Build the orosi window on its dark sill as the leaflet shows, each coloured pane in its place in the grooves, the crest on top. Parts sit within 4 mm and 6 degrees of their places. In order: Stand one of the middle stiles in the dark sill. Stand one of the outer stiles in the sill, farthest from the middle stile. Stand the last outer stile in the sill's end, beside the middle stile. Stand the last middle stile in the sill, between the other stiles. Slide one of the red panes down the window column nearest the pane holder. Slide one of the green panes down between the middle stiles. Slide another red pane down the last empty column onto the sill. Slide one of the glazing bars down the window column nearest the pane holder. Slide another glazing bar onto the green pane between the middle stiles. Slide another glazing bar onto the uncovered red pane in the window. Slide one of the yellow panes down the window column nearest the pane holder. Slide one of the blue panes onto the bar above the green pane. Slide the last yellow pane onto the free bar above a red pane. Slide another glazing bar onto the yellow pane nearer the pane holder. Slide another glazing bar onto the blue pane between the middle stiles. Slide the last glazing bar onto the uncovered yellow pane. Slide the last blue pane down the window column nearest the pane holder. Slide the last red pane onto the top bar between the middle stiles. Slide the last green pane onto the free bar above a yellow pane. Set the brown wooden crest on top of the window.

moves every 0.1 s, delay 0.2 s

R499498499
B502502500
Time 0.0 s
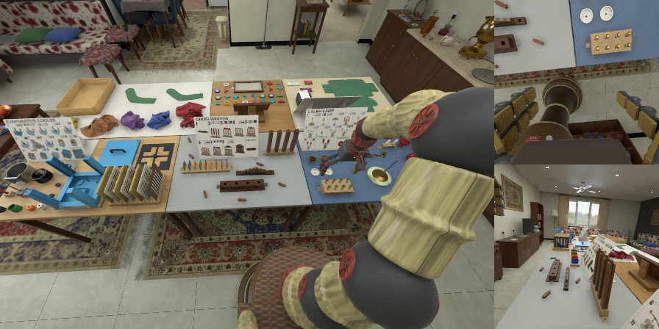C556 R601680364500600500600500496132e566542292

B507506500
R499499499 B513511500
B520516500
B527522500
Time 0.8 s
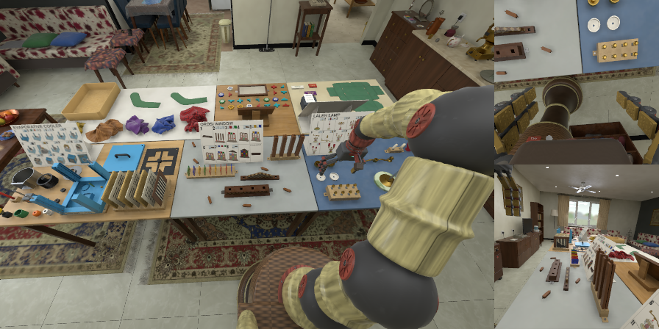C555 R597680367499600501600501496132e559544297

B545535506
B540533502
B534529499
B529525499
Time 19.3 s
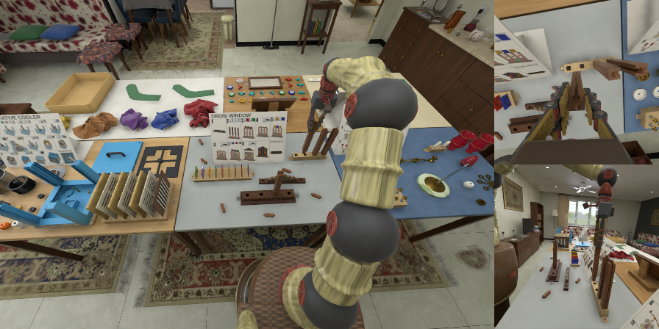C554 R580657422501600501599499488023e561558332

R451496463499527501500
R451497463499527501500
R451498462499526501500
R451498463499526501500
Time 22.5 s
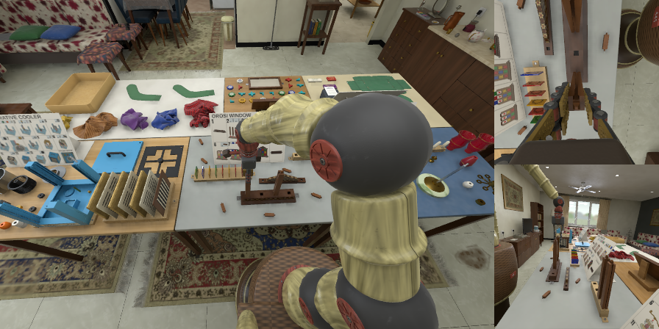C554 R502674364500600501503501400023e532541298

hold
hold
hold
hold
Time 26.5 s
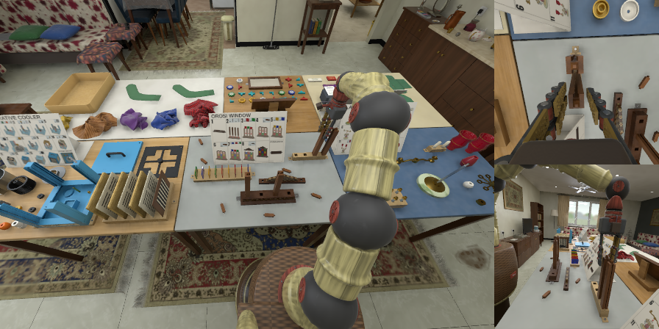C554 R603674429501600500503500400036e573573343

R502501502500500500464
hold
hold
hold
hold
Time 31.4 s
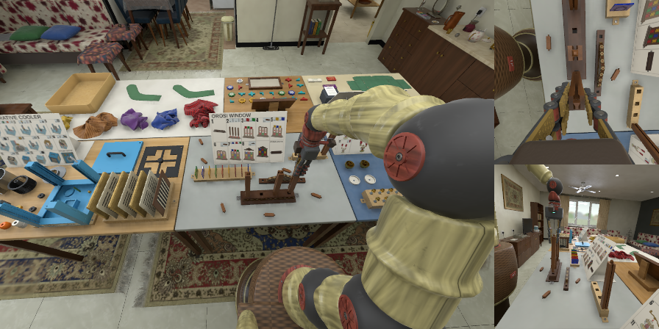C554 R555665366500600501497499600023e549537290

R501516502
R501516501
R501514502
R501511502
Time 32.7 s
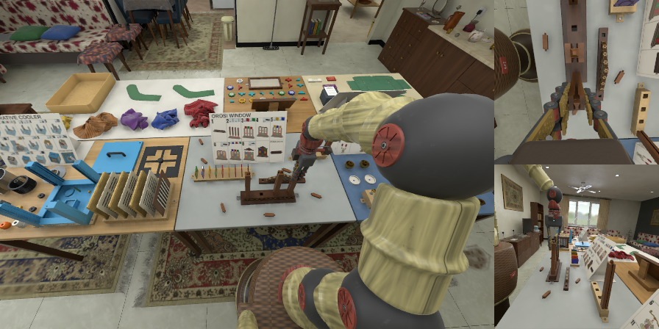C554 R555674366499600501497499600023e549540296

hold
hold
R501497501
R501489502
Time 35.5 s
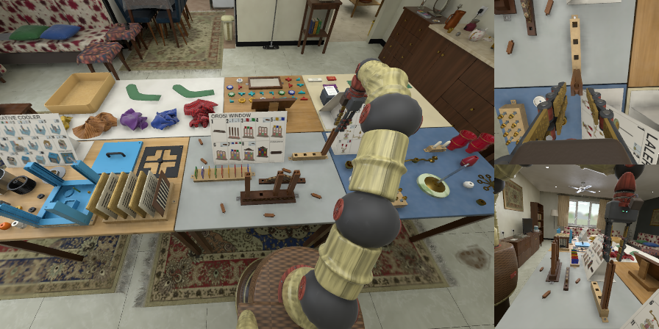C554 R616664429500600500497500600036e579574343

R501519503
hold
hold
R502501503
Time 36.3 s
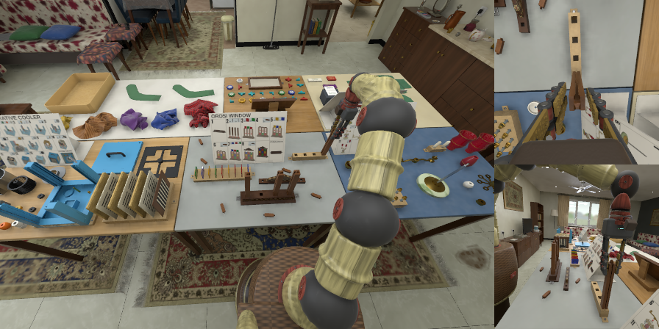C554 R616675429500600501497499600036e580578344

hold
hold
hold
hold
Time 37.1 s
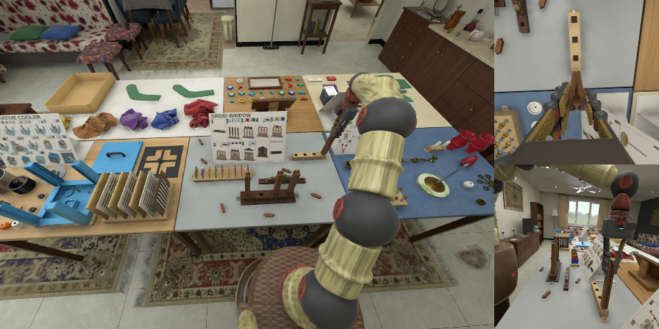C554 R616675429500600501497499600023e580577344

R501472502
R498467500
R485468492
R469472482
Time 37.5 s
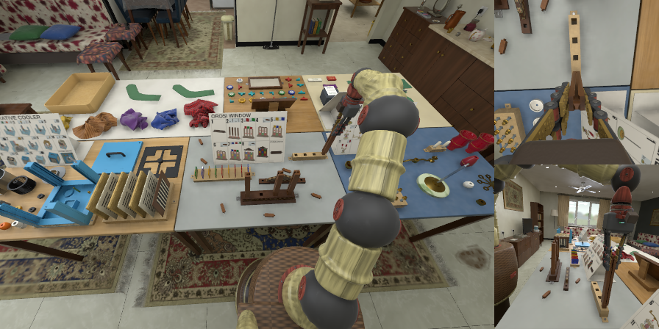C554 R616669429500600501497499600023e579575343

R455480473499500500500
R449487469
R446494466
R445495466
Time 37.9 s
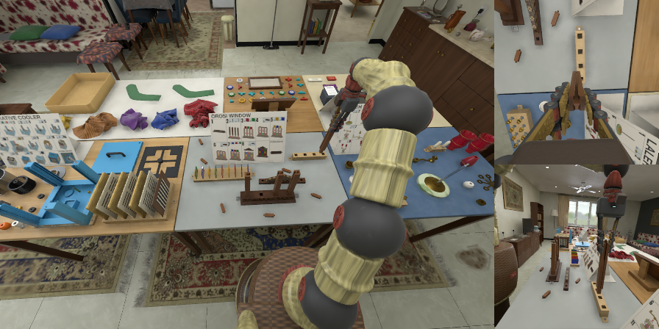C554 R605657422501600502497498600023e572563334

R445496466
R445496467
R445497466
R445497466
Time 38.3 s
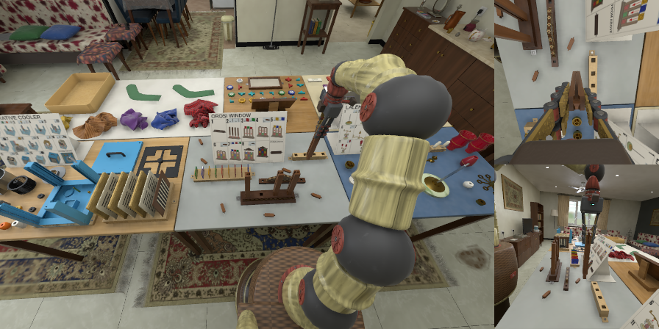C554 R582654408501600502497498600023e560551321

R445498466
R445499466
R445501466
R445503466
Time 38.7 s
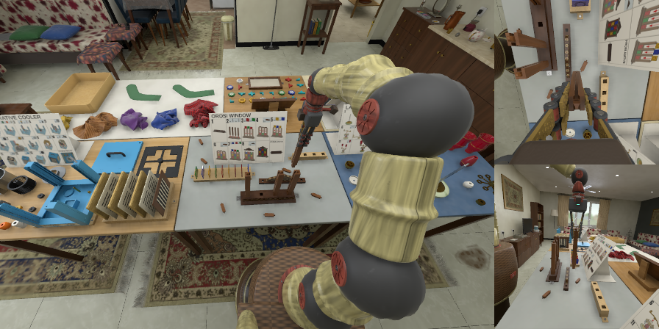C554 R559652395501600501497499600023e551543308

R447507464
R449512463
R455517462
R462522463
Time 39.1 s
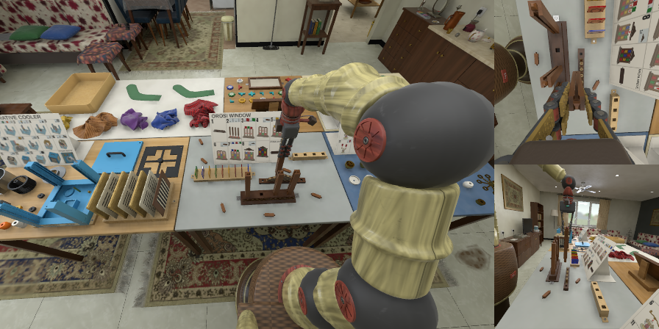C554 R536654380501600501497499600023e544538297

R476523473
R488520486
R497512497
hold
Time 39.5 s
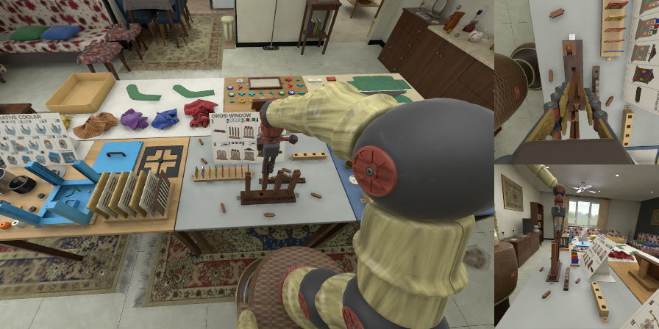C554 R520661366501600501497499600023e540537290

R500501502
hold
hold
hold
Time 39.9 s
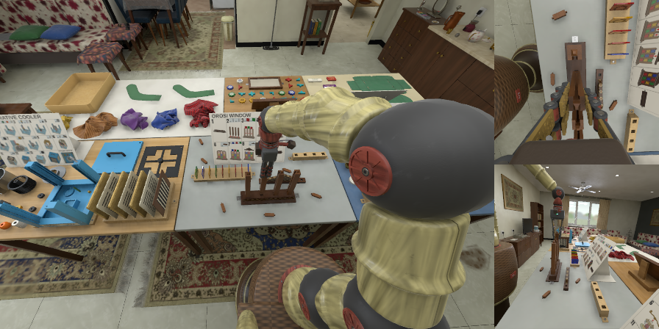C554 R519664365500600500497500600023e540538290

R500506502
R500513502
R501519502
R501519502
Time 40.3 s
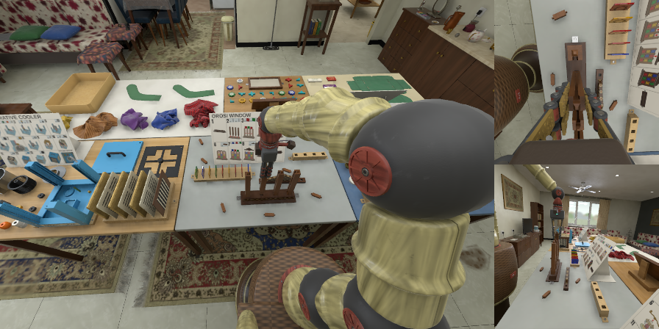C554 R519665365500600501497499600023e540538291

R501518502
R500516501
R500510501
hold
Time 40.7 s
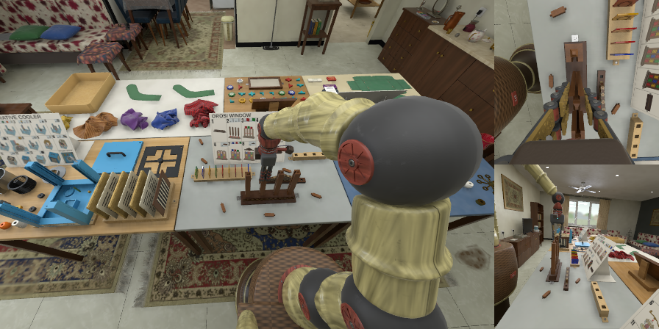C554 R519672365500600500497500600023e539540295

R501502502
hold
hold
R500502502500500500513
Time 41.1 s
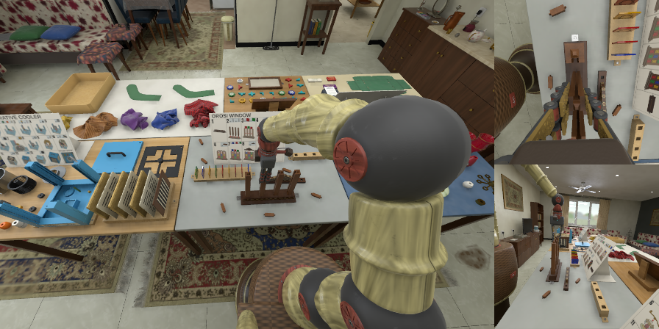C554 R519675365500600501497499600023e538541296

hold
hold
R501502502
hold
hold
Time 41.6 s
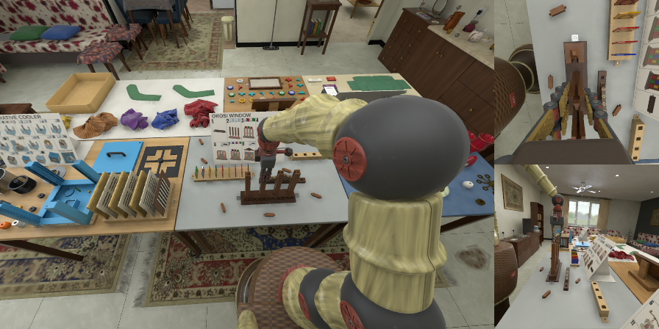C554 R519675365500600500497500600026e538541296

hold
hold
R500496502
R500488502
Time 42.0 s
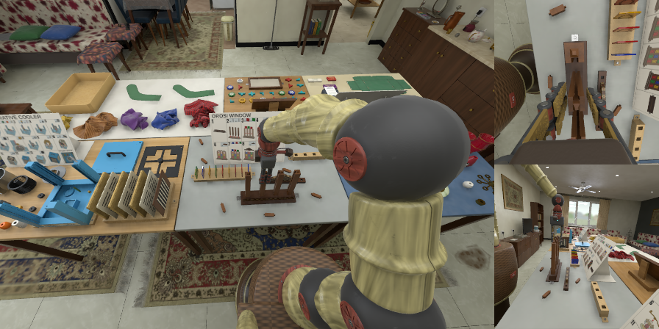C554 R519675365500600501497499600036e538541296

R501475502
R501464501
R498460506500504500500
R493465512500510500500
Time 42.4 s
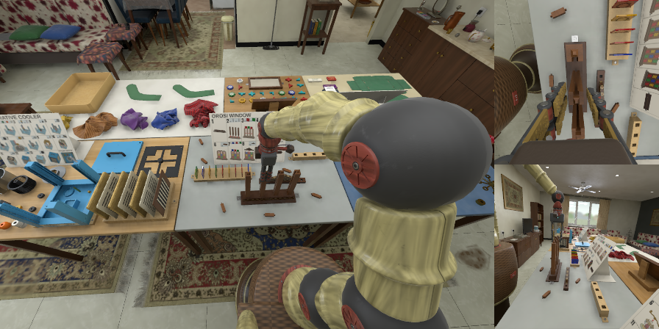C554 R519668364500600501497499600036e539539293

R486481523499521500500
R478500534499532500500
R473518542499541501500
R473531542500544501500
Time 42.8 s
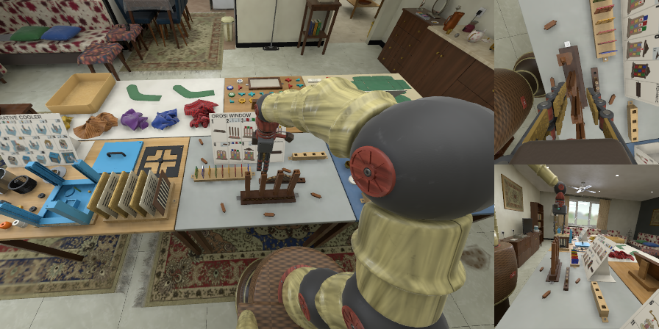C554 R515656371500600501517499599036e539537291

R476541538500545501500
R477548534500544500500
R478553533501544500500
R477556532501544500500
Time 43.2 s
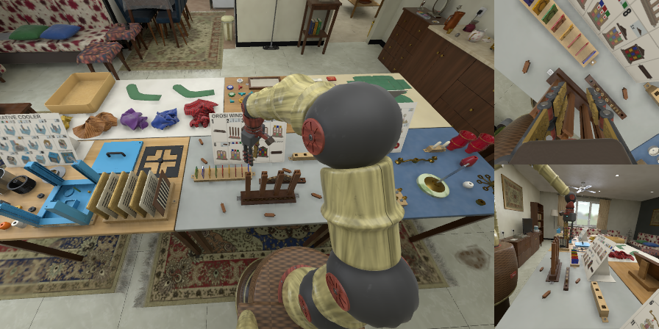C554 R506669385500600500570500571036e533545308

R479557529501540501500
R483555525501534501500
R489546518501524501500
R493533511502514501500
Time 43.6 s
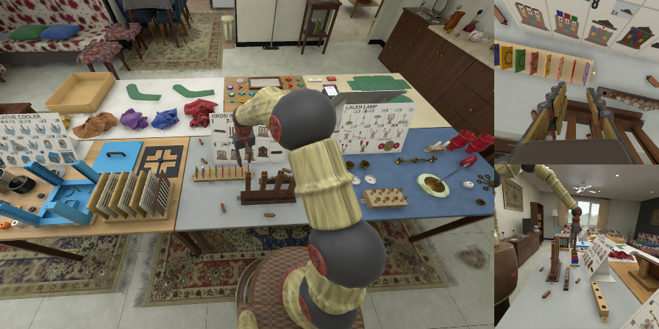C554 R497691397500600499598500521036e525559326

R497520505502506501500
hold
hold
R500501502500500500500
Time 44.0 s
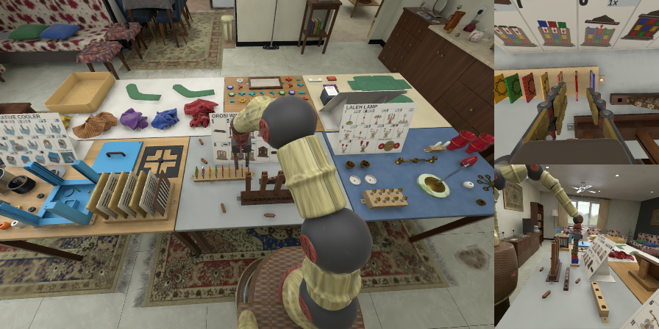C554 R495702400500600500600500503036e521568333

hold
hold
hold
hold
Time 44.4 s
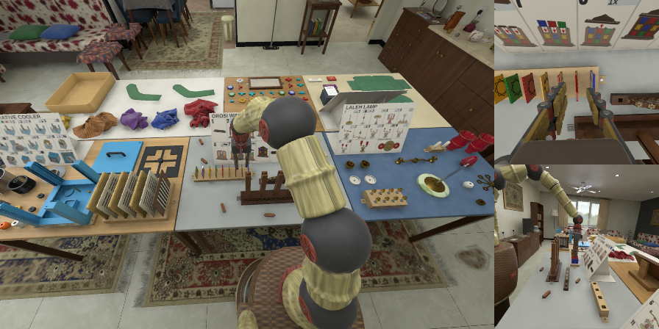C554 R494702401500600501600500503036e521568334

R501509502500500500480
R501516502
R501521502
R500518502
R501512501
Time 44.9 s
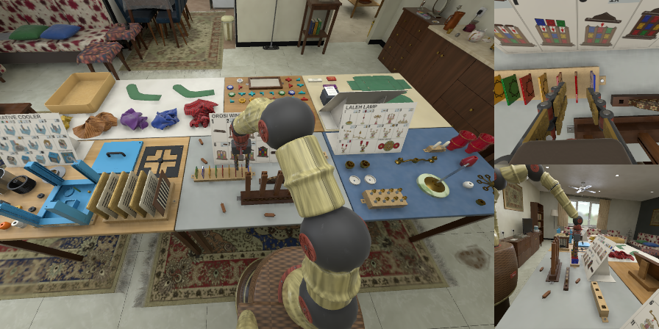C554 R494705401500600500600500503036e521570335

R500505502
hold
R500501502
hold
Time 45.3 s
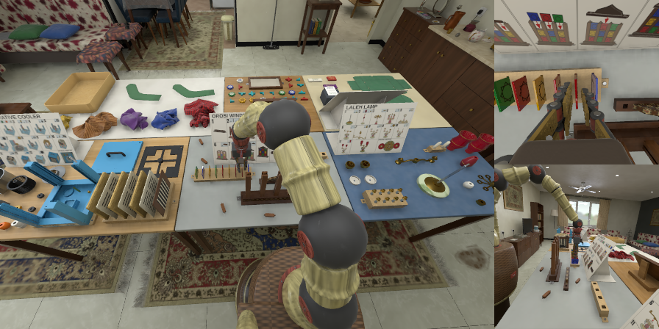C554 R495710400500600501600500503016e520572336

hold
hold
R501501502500500500484
hold
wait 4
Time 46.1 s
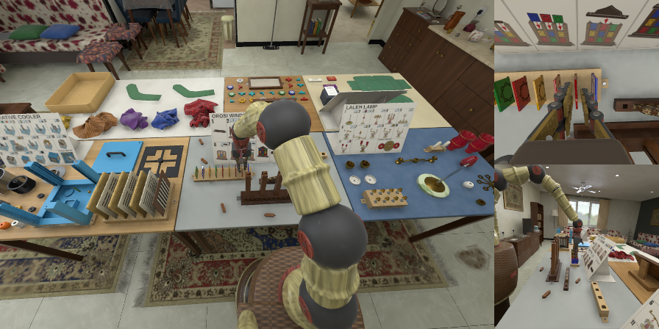C554 R495710401500600501600500503012e520572337

hold
hold
hold
hold
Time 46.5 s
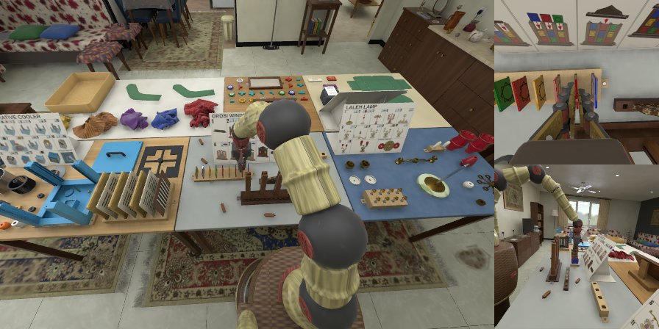C554 R495710401500600501600500503003e520572337

R500497502
R500491502
R501480501500501500500
R502471499499503500500
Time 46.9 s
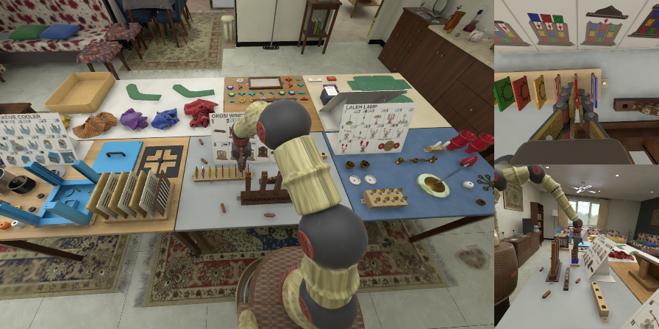C554 R495709401500600501600500503003e520572336

R504461495499509500500
R507454490499518500500
R510450483500527500500
R513448479499533500500
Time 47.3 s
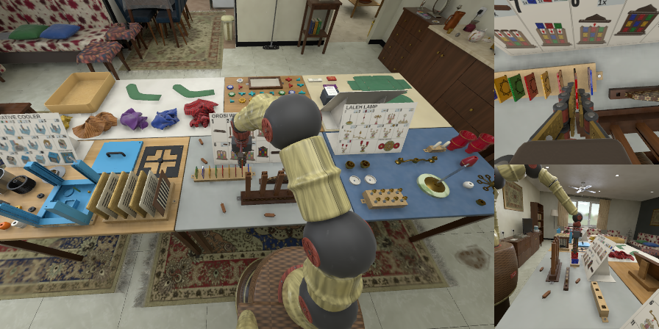C554 R495696399500600501600500495003e522565331

R514448476499536500500
R515448475498538500500
R515450474498540500500
R516450473499541500500
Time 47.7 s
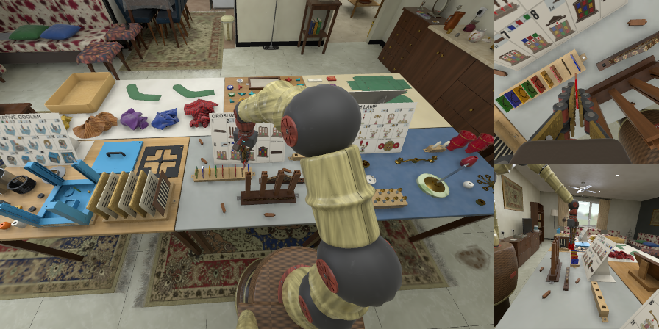C554 R500674390499600502587501451003e528551317

R516452471499541499500
R516454469499541499500
R515463468498538500500
R514475469498534500500
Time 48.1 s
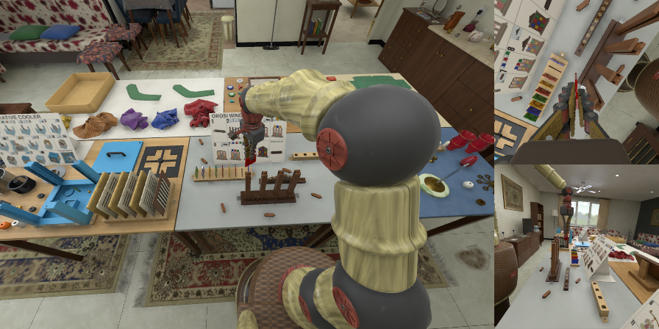C554 R506654378500600502548502412003e534540300

R511490474498526500500
R506503484499516500500
R503508493499508500500
R501507499
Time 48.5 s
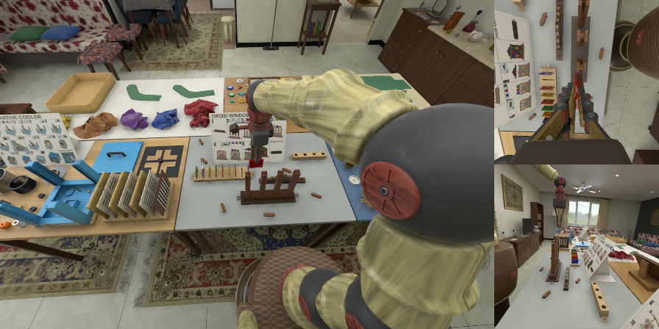C554 R510645366500600501507501400003e539535286

hold
hold
R501499501
hold
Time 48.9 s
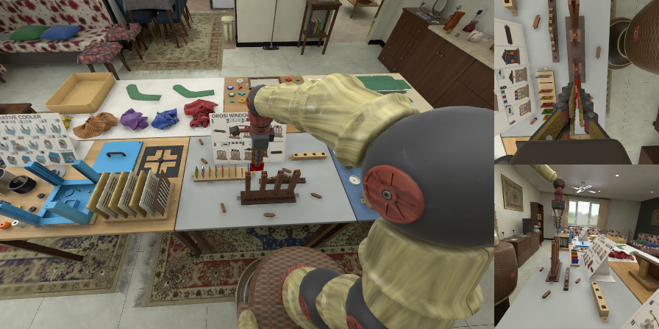C554 R510647364500600500503500400003e539535284

hold
R500506502499500499500
R500511502
R500517502
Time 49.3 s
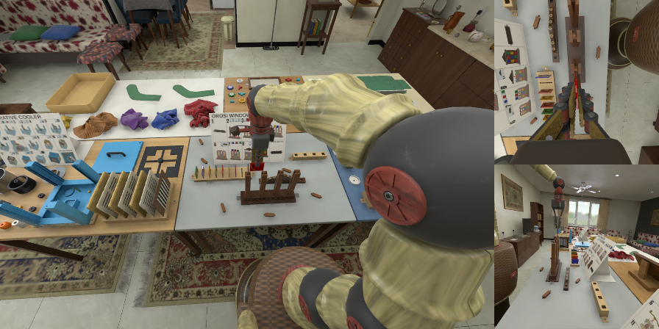C554 R511647364500600500503500400003e539535284

R500520502
R500530501
R500539501
R500547501
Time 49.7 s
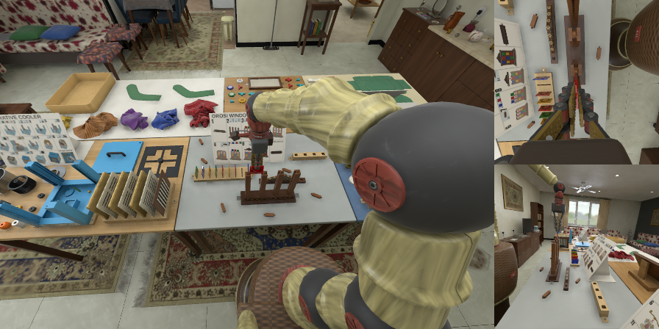C554 R510654364501600500503500400003e538536287

R501549502
R501550501
R501549501
R500549501
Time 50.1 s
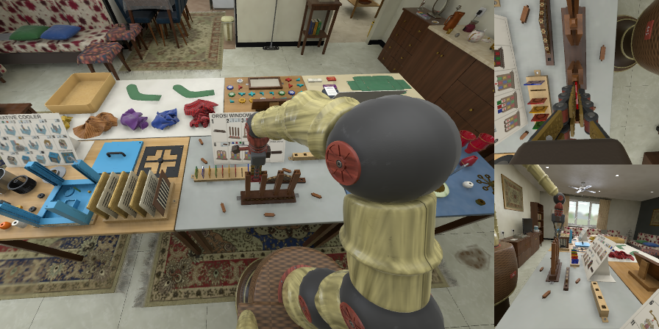C554 R510673364501600499503499400003e536540295

R500547502
R500539502
R501528502
R501514502
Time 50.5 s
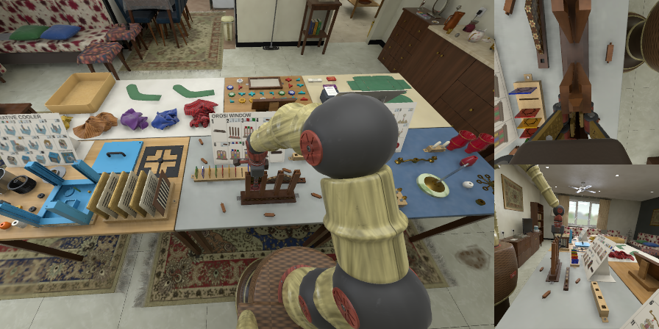C554 R510692364501600499503499400003e532547306

hold
hold
hold
hold
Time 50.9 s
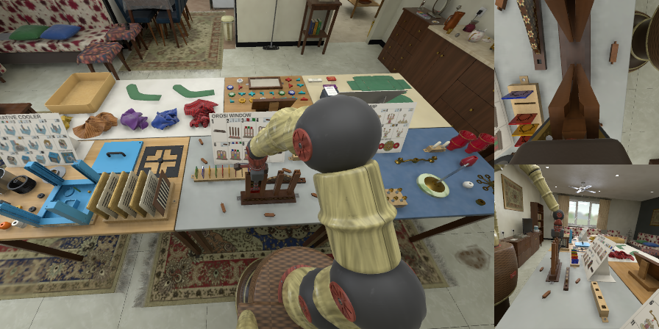C554 R511697364501600500503500400003e531550310

hold
R500501501500500500510
hold
hold
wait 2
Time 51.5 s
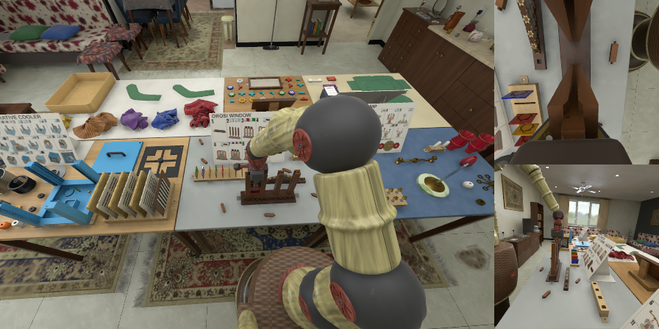C554 R510697364501600500503500400003e531550310

hold
R501499502
R501491502
R500481502
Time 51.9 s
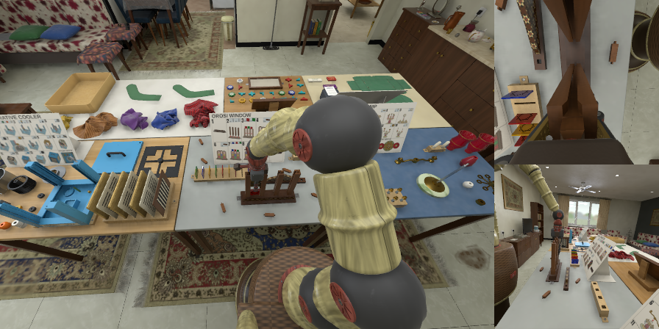C554 R510697364501600500503500400016e531550310

R500468502
R501459501
R501453502
R501454502
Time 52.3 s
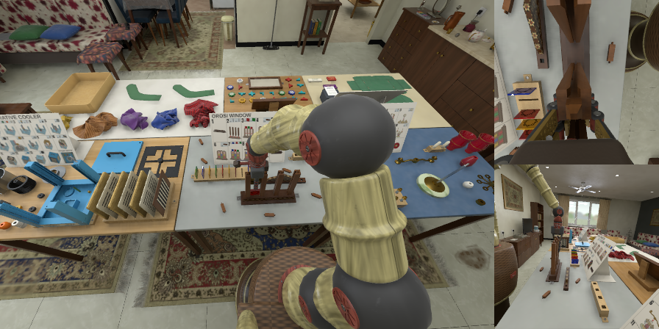C554 R510690364501600500503500400016e532547305

R500454502
R499455503
R498459504499498500500
R493467510499493500500
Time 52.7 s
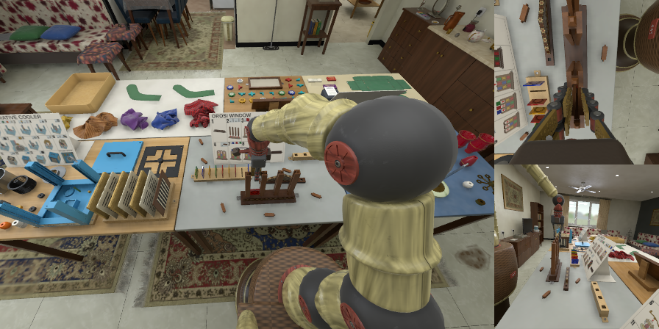C554 R510671364501600501503501400016e536540295

R480481521499483500500
R467497531499472500500
R458516536499464500500
R454529535499461500500
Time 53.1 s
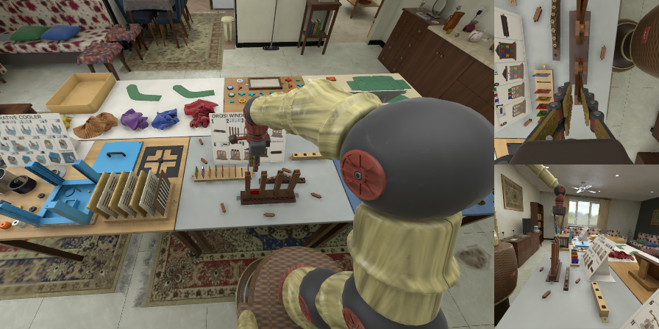C554 R507657368500600501514501401016e536538292

R454537531500460501500
R454539529501461502500
R455541527501461502500
R456543527501462501500
